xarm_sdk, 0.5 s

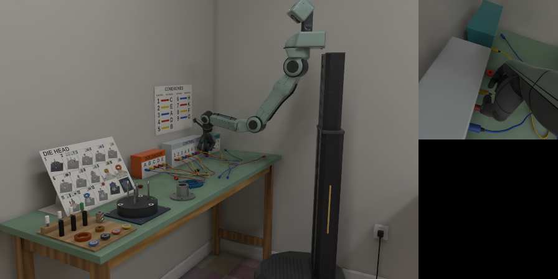R 671 -280 54, 41 14 -90, -45 -82 -34, 10, tips 22 36 129, 24 77 131, 8 53 87, -13 48 78. Base. Camera 202 2208 586, 16 -97 -18, -99 -16 0
arm.set_servo_cartesian([670.7, -280.4, 53.8, -159.4, -15.9, -34.8])
arm.set_gripper_position(75)
arm.move_thumb(22.1, 35.6, 128.6)
arm.move_index(23.7, 76.9, 130.5)
arm.move_middle(7.6, 52.7, 87.1)
arm.move_ring(-13.2, 48.0, 77.8)
base.move(0.0, 0.0, 0.0)

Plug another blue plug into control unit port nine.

arm.set_servo_cartesian([645.7, -271.3, 82.4, -159.4, -15.9, -34.8])
arm.set_gripper_position(66)
arm.move_thumb(22.3, 36.8, 128.3)
arm.move_index(23.7, 76.7, 130.4)
arm.move_middle(7.7, 52.5, 89.8)
arm.move_ring(-13.3, 48.2, 79.1)
